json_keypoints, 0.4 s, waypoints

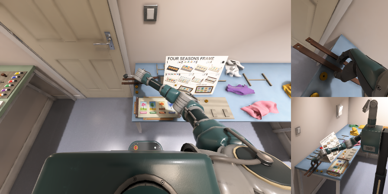R 636 49 815, 1 0 -100, 100 2 1, 31, tips 15 24 125, 23 70 125, 7 70 125, -10 40 64, -22 39 58. Base. Head 0 62. Camera 119 -2 1494, 47 0 -88, 0 -100 0
{"arm": {"points": [635.6, 49.0, 935.1, 611.1, 48.7, 814.9, 661.7, 49.8, 815.3], "thumb": [14.9, 24.1, 124.7], "index": [23.3, 69.8, 125.3], "middle": [6.7, 69.6, 125.4], "ring": [-9.6, 40.3, 64.0], "little": [-21.7, 39.4, 57.9]}, "base": [0.0, 0.0, 0.000], "head": [0.001, 1.081]}

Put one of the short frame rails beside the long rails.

{"arm": {"points": [624.0, 42.6, 972.9, 600.8, 40.5, 852.5, 650.9, 43.4, 853.3], "thumb": [15.2, 24.5, 124.4], "index": [23.3, 69.1, 125.6], "middle": [6.6, 69.8, 125.5], "ring": [-9.7, 40.4, 65.3], "little": [-20.8, 39.3, 59.3]}}
